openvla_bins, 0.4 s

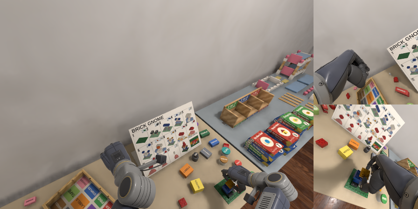R 342 369 708, 0 76 65, -50 -56 66, 16, tips 16 25 107, 18 67 108, 6 45 62, -10 43 56, -22 42 51. L -143 195 569, -25 45 86, 51 81 -28, 0, tips 21 -44 81, 18 -47 124, 6 -44 75, -10 -40 66, -23 -38 60. Base. Camera 852, 0 -76 -65

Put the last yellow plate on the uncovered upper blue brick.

129 128 128 128 128 128 3 128 128 128 128 128 128 128 128 128 128 128 128 128 128 128 128 128 128 128 128 128 0 128 128 128 128 128 128 128 128 128 128 128 128 128 128 128 128 128 128
